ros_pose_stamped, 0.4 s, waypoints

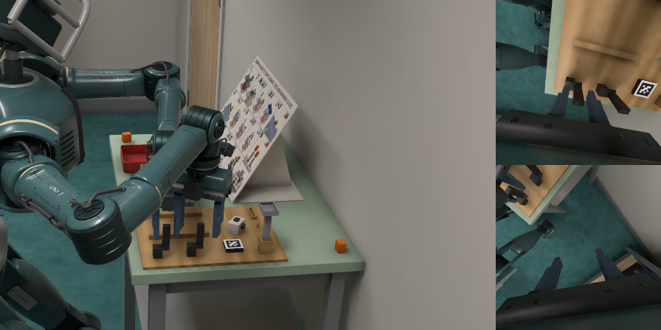R 369 -302 189, 0 0 -100, 86 -51 0, 64. L 337 -97 61, 1 0 -100, 100 0 1, 33. Base. Camera 125 -1615 930, 22 88 -41, 97 -21 7
right_pose: {position: {x: 0.3686, y: -0.3020, z: 0.1891}, orientation: {x: -0.868, y: -0.496, z: 0.001, w: 0.002}}
right_gripper: {position: 0.0635}
left_pose: {position: {x: 0.3375, y: -0.0967, z: 0.0607}, orientation: {x: 0.708, y: 0.706, z: 0.004, w: 0.005}}
left_gripper: {position: 0.0326}
base: {forward: 0.0000, left: 0.0000, turn_left: 0.000}

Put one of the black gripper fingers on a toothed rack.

right_gripper: {position: 0.0629}
left_pose: {position: {x: 0.3377, y: -0.0969, z: 0.0605}, orientation: {x: 0.708, y: 0.706, z: 0.004, w: 0.005}}
left_gripper: {position: 0.0000}
base: {forward: 0.0000, left: -0.0001, turn_left: 0.000}
